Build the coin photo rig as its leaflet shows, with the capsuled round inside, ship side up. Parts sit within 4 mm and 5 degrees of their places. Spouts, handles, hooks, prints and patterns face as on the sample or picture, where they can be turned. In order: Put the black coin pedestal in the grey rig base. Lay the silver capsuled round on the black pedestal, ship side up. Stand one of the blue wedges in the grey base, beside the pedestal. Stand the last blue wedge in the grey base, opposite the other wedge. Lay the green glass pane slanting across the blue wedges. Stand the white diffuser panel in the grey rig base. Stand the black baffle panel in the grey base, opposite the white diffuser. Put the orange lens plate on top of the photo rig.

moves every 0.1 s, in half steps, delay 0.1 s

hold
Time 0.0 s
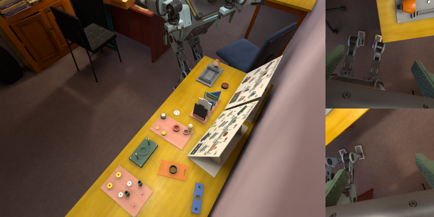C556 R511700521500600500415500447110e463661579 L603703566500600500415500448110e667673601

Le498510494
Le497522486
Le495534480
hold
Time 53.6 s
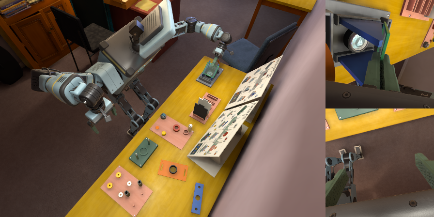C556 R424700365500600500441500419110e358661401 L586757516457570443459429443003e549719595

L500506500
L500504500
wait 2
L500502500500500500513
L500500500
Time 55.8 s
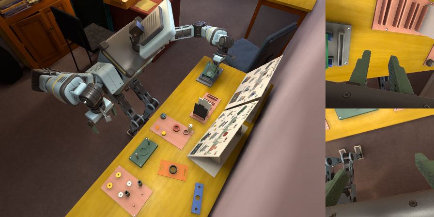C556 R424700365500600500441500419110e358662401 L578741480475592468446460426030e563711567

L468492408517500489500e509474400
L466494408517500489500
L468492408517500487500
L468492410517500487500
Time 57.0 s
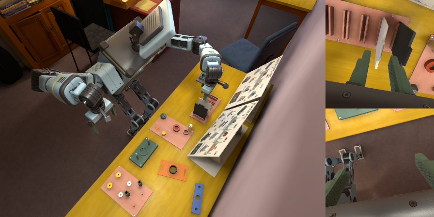C556 R424700365500600500441500419110e358662401 L559740430499600499441499419030e553699506

L500500500500500500500
hold
L500502500500500500488
L500506500
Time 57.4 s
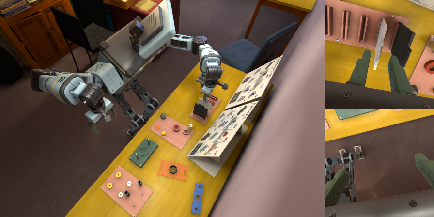C556 R424700365500600500441500419110e358662401 L559740429499600500441499419030e553699505

L502510500
L502512500
L500512500
L500510500
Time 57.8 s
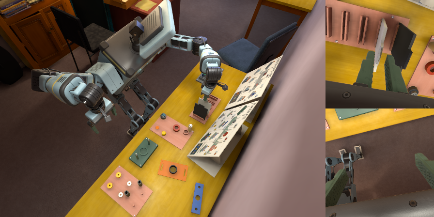C556 R424700365500600500441500419110e358662401 L560742429499600499441499419018e554700506

L500510500
L500512500
L500512500
L500512500
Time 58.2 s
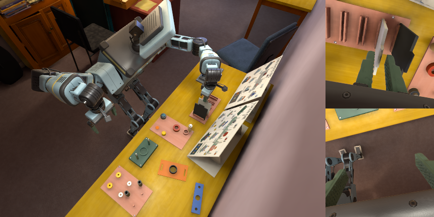C556 R424700365500600500441500419110e358662401 L560744429499600500441499419018e554701506

L500512500
L500512500
L500510500
L500510500
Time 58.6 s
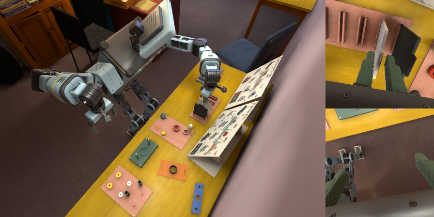C556 R424700365500600500441500419110e358662401 L559747429499600499441499419018e554703506

L500512500
L500512500
L500510500
L500510500
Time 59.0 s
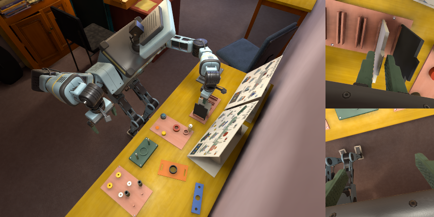C556 R424700365500600500441500419110e358662401 L559749429499600500441499419018e554704506

hold
hold
L500500500500500500482
hold
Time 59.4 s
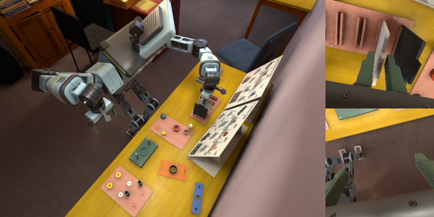C556 R424700365500600500441500419110e358662401 L560751429499600499441499419018e555705506

L500498500
L500488500
L500474500
L502458502
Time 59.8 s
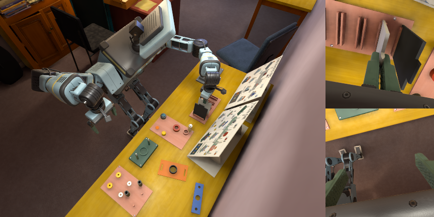C556 R424700365500600500441500419110e358662401 L560750429499600500441499419005e555704506

L503446512e500468506
L512442537e510464533
L523446563
L530458584
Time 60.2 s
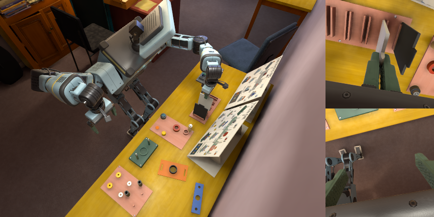C556 R424700365500600500441500419110e358661401 L561739433500600499441499419005e555698509

L534466592
L533472594e522480589
L533472594e516474589
L533474596e512484585
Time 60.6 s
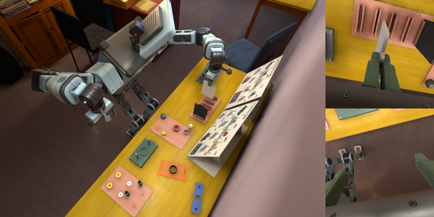C556 R424700365500600500441500419110e358662401 L568731452500600499441499419005e561695527

L533474596e504478590
L533478596e498478588
L533472594e496486578
L533476594502502500500e494500576
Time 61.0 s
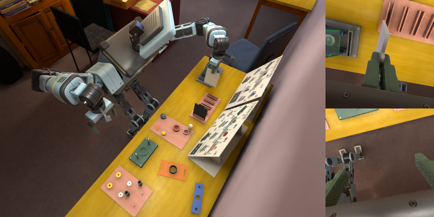C556 R424700365500600500441500419110e358662401 L576725473499600499441499419005e562690547

L533474594e493504570
L533474594e489504570
L533474596e487504565
L533474596e485504561
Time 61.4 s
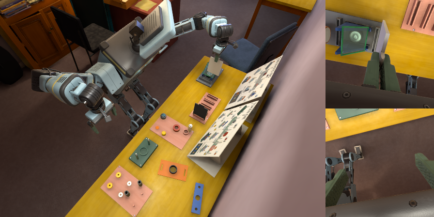C556 R424700365500600500441501419110e358662401 L583720494499600500440499420005e561691564

L533476594e483506557
L535486594e483510553
L534502592e481516555
L524532573
